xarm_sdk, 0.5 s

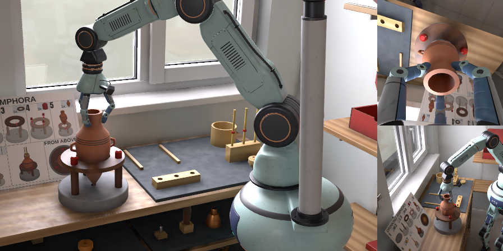R 524 -167 261, 1 0 -100, 96 29 1, 46, tips 0 -29 146, 28 17 146, -27 16 146. Base. Camera 166 1370 830, 4 -94 -35, -100 -6 4
arm.set_servo_cartesian([524.5, -166.9, 260.5, 179.7, 0.2, 106.7])
arm.set_gripper_position(277)
arm.move_thumb(0.0, -29.1, 145.8)
arm.move_index(28.1, 17.0, 145.9)
arm.move_middle(-27.1, 16.3, 146.0)
base.move(0.0, 0.0, 0.0)

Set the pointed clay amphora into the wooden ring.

arm.set_servo_cartesian([524.1, -166.6, 252.8, 179.6, 0.2, 106.7])
arm.set_gripper_position(188)
arm.move_thumb(0.0, -27.0, 145.2)
arm.move_index(24.5, 15.9, 144.9)
arm.move_middle(-23.7, 14.8, 145.0)
base.move(-0.1, 0.0, 0.0)
